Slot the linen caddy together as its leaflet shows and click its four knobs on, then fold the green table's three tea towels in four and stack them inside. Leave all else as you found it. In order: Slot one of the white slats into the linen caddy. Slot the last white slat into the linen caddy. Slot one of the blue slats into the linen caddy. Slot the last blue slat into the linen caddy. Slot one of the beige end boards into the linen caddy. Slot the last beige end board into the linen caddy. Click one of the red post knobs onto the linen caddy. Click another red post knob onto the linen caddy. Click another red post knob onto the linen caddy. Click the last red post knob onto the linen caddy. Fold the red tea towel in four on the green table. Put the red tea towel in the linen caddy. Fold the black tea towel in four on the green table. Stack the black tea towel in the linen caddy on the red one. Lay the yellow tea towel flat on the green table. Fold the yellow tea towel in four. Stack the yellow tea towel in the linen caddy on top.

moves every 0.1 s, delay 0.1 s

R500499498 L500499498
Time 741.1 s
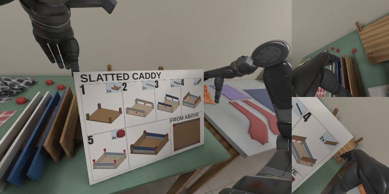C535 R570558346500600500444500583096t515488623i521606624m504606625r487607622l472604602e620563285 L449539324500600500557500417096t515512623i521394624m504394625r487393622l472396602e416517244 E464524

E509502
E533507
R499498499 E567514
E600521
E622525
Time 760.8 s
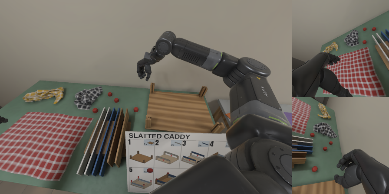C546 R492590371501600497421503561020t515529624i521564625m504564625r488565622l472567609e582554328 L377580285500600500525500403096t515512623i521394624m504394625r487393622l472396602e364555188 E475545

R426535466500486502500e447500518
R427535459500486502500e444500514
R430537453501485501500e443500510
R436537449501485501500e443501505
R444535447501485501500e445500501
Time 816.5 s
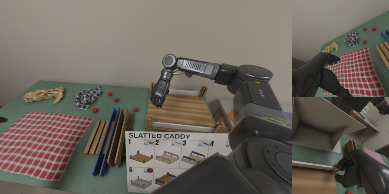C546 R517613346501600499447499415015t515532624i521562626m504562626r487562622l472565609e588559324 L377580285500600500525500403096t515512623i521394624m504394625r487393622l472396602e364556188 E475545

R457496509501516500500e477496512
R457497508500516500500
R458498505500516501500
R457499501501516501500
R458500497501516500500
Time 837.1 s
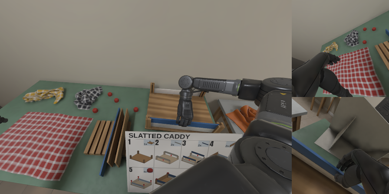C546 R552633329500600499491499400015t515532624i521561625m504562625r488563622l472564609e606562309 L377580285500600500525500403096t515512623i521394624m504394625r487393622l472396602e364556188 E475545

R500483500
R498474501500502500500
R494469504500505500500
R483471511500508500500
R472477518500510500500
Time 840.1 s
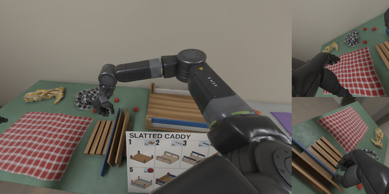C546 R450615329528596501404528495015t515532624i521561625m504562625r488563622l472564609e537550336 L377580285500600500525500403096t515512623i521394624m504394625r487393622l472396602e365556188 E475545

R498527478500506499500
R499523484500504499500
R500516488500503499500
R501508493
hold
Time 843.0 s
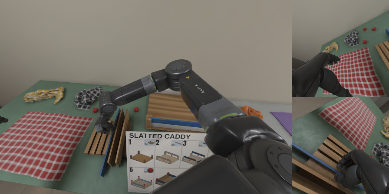C546 R449638318531595498405531506015t515532624i521561625m504562625r488563622l472564609e530560335 L377581285500600500525500403096t515512623i521394624m504394625r487393622l472396602e365556188 E475545

R501504499
R501505499
R501505499
R501505499
R502505500e499499500
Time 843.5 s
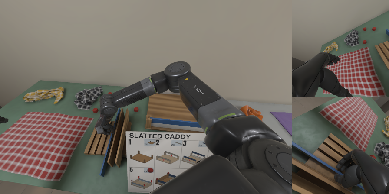C546 R449640318531595498405531506015t515532624i521561625m504562625r488563622l472564609e530562334 L377581285500600500525500403096t515512623i521394624m504394625r487393622l472396602e365556188 E475545

R502505500
R501504500
R501504499
R501505500
R501505500
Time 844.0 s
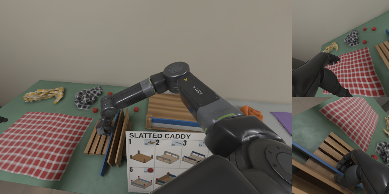C546 R449643318531595498405531506015t515532624i521561625m504562625r488563622l472564609e529562334 L377580285500600500525500403096t515512623i521394624m504394625r487393622l472396602e365556189 E475545

R501505500
R502504499
hold
hold
hold
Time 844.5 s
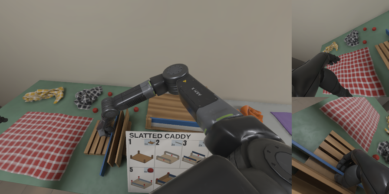C546 R449646318531595498405531506015t515532624i521561625m504562625r488563622l472564609e529564334 L378580285500600500525500403096t515512623i521394624m504394625r487393622l472396602e365556189 E475545

hold
Rt500501500m500499500r500498500l501498500
Rt500504500i500497500m500496500r500495500l501494500
Rr500495500
Rt500504500i500497500m500495500r500494500l500495500
Rt500504500i500496500m500495500r500494500l500495500
Rt500499500m500501500r500494500l500495500
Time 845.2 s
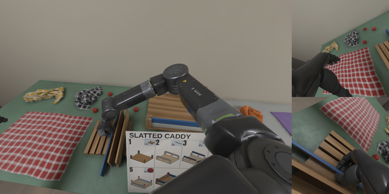C546 R449646318531595498405531506008t515535624i521559625m504558625r488558622l473558609e529564334 L378580285500600500525500403096t515512623i521394624m504394625r487393622l472396602e365556189 E475545

R501499500i500496501m500501500r500499499
Rt500502499i500501500m500499499r500498499
Rt500509498i500499499m500496499r500498499
Rt501514497i499497498m500495499r500499500
Rt501515496i499494498r500498499
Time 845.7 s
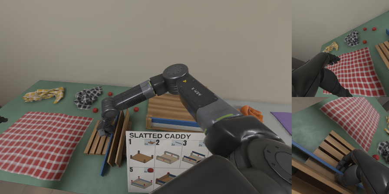C546 R449646318531595498405531506006t515535624i521557625m504556625r487555622l473553609e529564334 L378580285500600500525500403096t515512623i521394624m504394625r487393622l472396602e365556189 E475545

Rm501495498r500497499
Ri500493498
hold
Rr501496498
Ri499494498
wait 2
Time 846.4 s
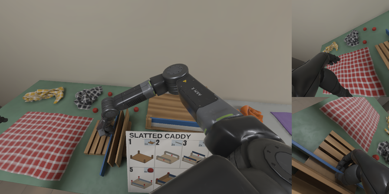C546 R449646318531595498405531505005t515537625i521556625m505556625r487555622l473553609e529564334 L378580285500600500525500403096t515512623i521394624m504394625r487393622l472396602e365556189 E475545

hold
Rr500497499
R502499499
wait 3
R502498499
R502495499
R502493499
R502492500
R502492500
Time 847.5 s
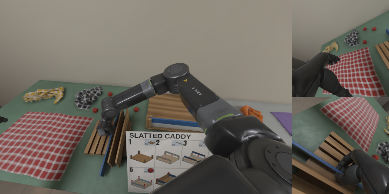C546 R449645317531595498405531505005t515537625i521556625m504556626r487555622l473553609e530563334 L378580285500600500525500403096t515512623i521394624m504394625r487393622l472396602e365556189 E475545

R501493500
R500493500500500501500
R500492500500499502500
R500492500501499502500
R500493499501499502500
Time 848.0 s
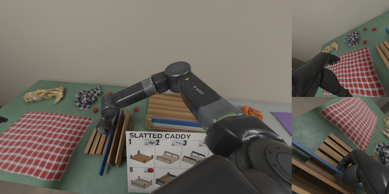C546 R449641318529596498405529504004t515537625i521556625m505556625r487555622l473553609e530562334 L378580285500600500525500403096t515512623i521394624m504394625r487393622l472396602e365556189 E475545

R499494499500500503500
R498494500500500503500
R498494501500499503500i500493497m500495498
R498494500
R498494500500499502500
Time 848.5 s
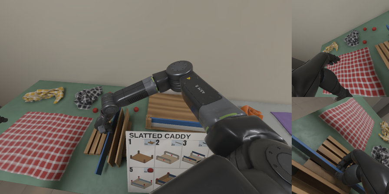C546 R447639318525597499403525503003t515537624i521556625m505556625r487554622l473553609e532561335 L377580285500600500525500403096t515512623i521394624m504394625r487393622l472396602e365556189 E475545

R498494500500499503500
R498493500500500503500
R499493500500500503500
R499493500500500503500
R499494500500500503500t499512496r500499500
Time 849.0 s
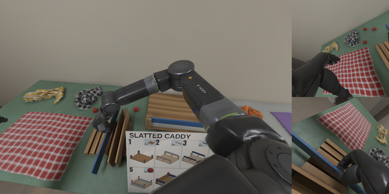C546 R446636318520598499402520502003t516537624i521556625m504555625r487553621l473553609e533561335 L378580285500600500525500403096t515512623i521394624m504394625r487393622l472396602e365556189 E475545

R499494501500500503500
R499494501
R499493501500500502500
R499493501500500503500
R500493501500500503500
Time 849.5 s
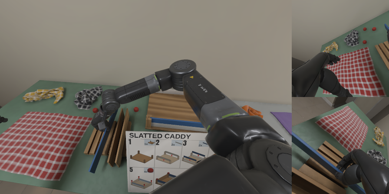C546 R444633319516599499401516502003t515537624i521556625m504555625r487554622l473553609e534560335 L377580285500600500525500403096t515512623i521394624m504394625r487393622l472396602e365556189 E475545

R500494501500500502500
R500494502500500502500
R500493502500500503500e501496500
R500493501500500503500
R499493501501500503500
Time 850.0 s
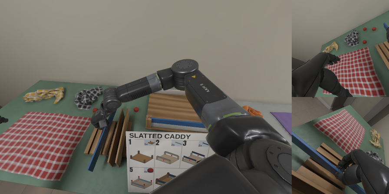C546 R443631320512599499401512502003t515537624i521556625m504555625r487554622l473553609e536560336 L377581285500600500525500403096t515512623i521394624m504394625r487393622l472396602e365556188 E475545

R500495501500500502500
R500493502500500502500
R500493502500500502500
R500494501500500502500t499511496m500495497
hold
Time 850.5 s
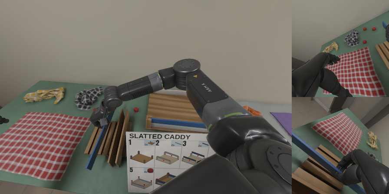C546 R442629321508600500400508502003t515537624i521556625m504555625r487554622l473553609e537559336 L377581285500600500525500403096t515512623i521394624m504394625r487393622l472396602e365556188 E475545

R501498500
hold
hold
R502493502500500501500t499515495i500491497m500494498r501498500
R502487504500500502500m500494497
R503481507500500503500t499516494i500490496l500499500
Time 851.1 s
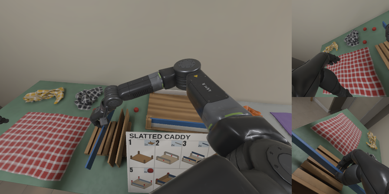C546 R442627321507600499400507503003t515537624i521556625m504555625r487553622l473553609e538559336 L377581285500600500525500403096t515512623i521394624m504394625r487393622l472396602e365556188 E475545

R504477510500501503500r500497499
R505474516500502504500
R507475521500502504500
R509480525500505503500
R512486527500508501500e513491500 Le499500500
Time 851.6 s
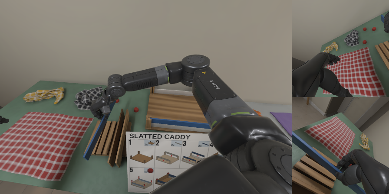C546 R444616328501600500400501505003t515537624i522556625m504554625r487553622l473552609e545555336 L377581285500600500525500403096t515512623i521394624m504394625r487393622l472396602e365556188 E475545

R515489529500509500500e514491500
R517491529501508500500 Le500503501
R519493528501507500500
R520495528500508500500
R521494528500509500500e517494498
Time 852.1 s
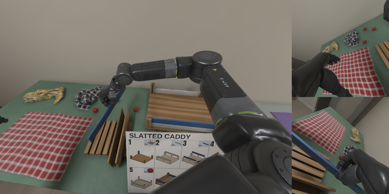C546 R451610343500600500402500519003t515537624i522556625m504554625r487553622l473552609e553552336 L377581285500600500525500403096t515512623i521394624m504394625r487393622l472396602e365556188 E475545

R523498526500510500500
R525499524500512500500
R527500522500513500500
R528499520500513500500
R529498519501513500500
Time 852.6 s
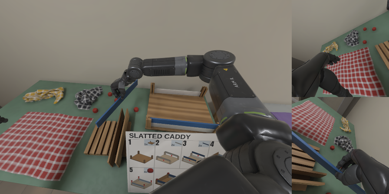C546 R461610356500600500407500536003t515537624i522556625m504554625r487553622l473552609e562551334 L377581285500600500525500403096t515512623i521394624m504394625r487393622l472396602e365556188 E475545

R529498518501513499500
R530499517500512499500e520496494
R531499517500512500500e521496493
R531498516500512500500
R532499515500513500500
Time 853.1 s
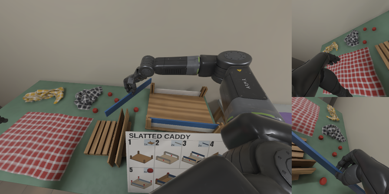C546 R476610366500600500417500556003t515537624i522556625m504554625r487553622l473552609e573550331 L377581285500600500525500403096t515512623i521394624m504394625r487393622l472396602e364556188 E475545

R531498516500513500500
R531499516500512500500
R530499516500511500500
R531499516500511500500
R531500516500511500500e515499492
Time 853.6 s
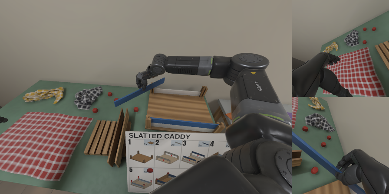C546 R494609375500600500434500575003t515537624i522556625m504554625r487553622l473552609e583551327 L377580285500600500525500403096t515512623i521394624m504394625r487393622l472396602e364556188 E475545

R531500515500511500500e514498492
R531500514500511499500e514500492
R532500514500511499500e513501492
R532500514501511500500e512499492
R531501514501511500500e512501492
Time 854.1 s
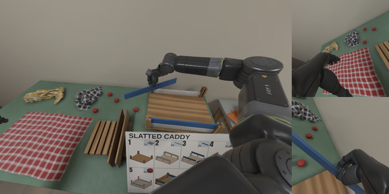C546 R510610383500600499450501587003t515537624i522556625m504554625r487553622l473552609e590551323 L377581285500600500525500403096t515512623i521394624m504394625r487393622l472396602e364556188 E475545

R531500514500511500500i498491496m501495498r501496499
R531501513500511500500
R532501514500511500500
R531501514500511500500
R531501514500510500500
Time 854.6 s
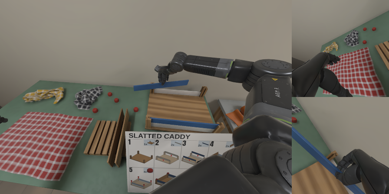C546 R527611391500600500469500595003t515537624i520556625m504554625r488551622l473552609e596552319 L377580285500600500525500403096t515512623i521394624m504394625r487393622l472396602e364556188 E475545

R531502514500510499500
R531502514500510499500
R530503514501510500500e504499496
R530504515501509500500
R530504514500508500500
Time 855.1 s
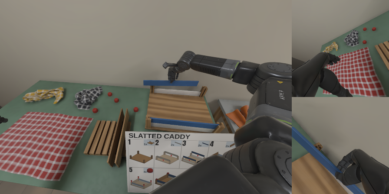C546 R541612398500600499485501599003t515537624i520556625m504554625r488551622l473552609e599553316 L377580285500600500525500403096t515512623i521394624m504394625r487393622l472396602e364556188 E475545

R529505514500508500500
R527506513500508500500
R524505512501507500500
R519504509501506500500
R514502506500504499500
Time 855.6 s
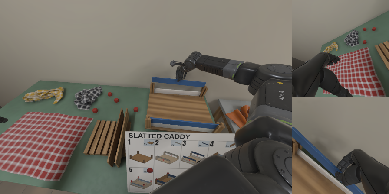C546 R557616406500600500501500600003t515537624i520556625m504554625r488551622l473552609e599554315 L377580285500600500525500403096t515512623i521394624m504394625r487393622l472396602e364556188 E475545

R507500502500502499500t498515494i500489496r500498499
hold
hold
hold
hold
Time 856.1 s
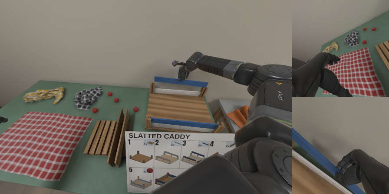C546 R561617408501600500505500600003t515537624i521556625m504554625r487552622l473552609e599554316 L377580285500600500525500403096t515512623i521394624m504394625r487393622l472396602e364556188 E475545

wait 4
R498498500
hold
hold
hold
R500499499500500501500
hold
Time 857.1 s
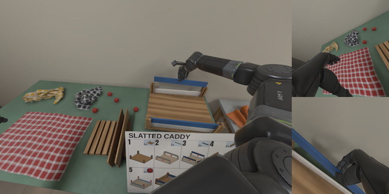C546 R561617408501600500505500600003t515537624i521556625m504554625r487552622l473552609e599554316 L377580285500600500525500403096t515512623i521394624m504394625r487393622l472396602e364556188 E475545

R500499500499499500500
R500500500499498500500
R499500500499498500500
R499500501
R499500501499498500500i500491497
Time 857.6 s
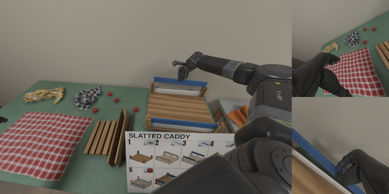C546 R561617408500600498503502600003t515537624i521556625m504554625r487552622l473552609e599554316 L377580285500600500525500403096t515512623i521394624m504394625r487393622l472396602e364556188 E475545

R500500500499498500500
R500500500499498500500
R500500501499498500500
R500500501
R500501500499499500500
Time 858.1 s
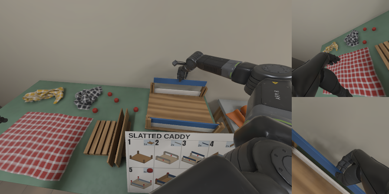C546 R561618409500600497499503600003t515537624i522556625m504554625r487552622l473552609e597555317 L377580285500600500525500403096t515512623i521394624m504394625r487393622l472396602e364556188 E475545

R500502500499499500500
R500502500
R499502499
R499503499
R500502499
